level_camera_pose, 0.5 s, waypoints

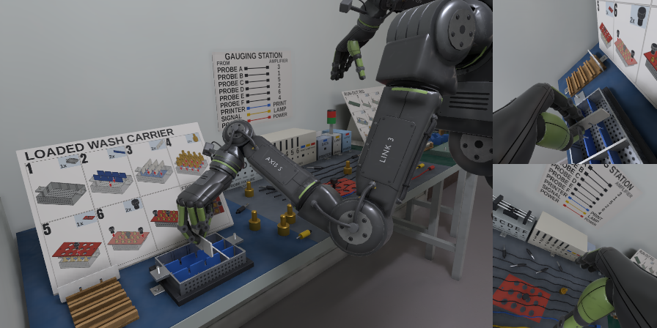R 294 31 942, 0 100 0, -40 0 92, 96, tips 15 -12 123, 21 106 124, 4 106 125, -13 107 122, -28 104 102. L -119 316 565, -4 98 -17, 77 14 62, 0, tips 15 -38 124, 23 -51 125, 7 -52 124, -10 -42 56, -22 -41 51. Base. Camera 394, -2 29 96, 100 6 0
R573508486500600500460500592096t500500500i500500500m500500500r500500500l500500500 L470579391496598483577514562000t500500500i500500500m500500500r500500500l500500500 B500500500

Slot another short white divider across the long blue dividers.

L470582391498598482576513563000t501490497i499505498m499504498l500499500
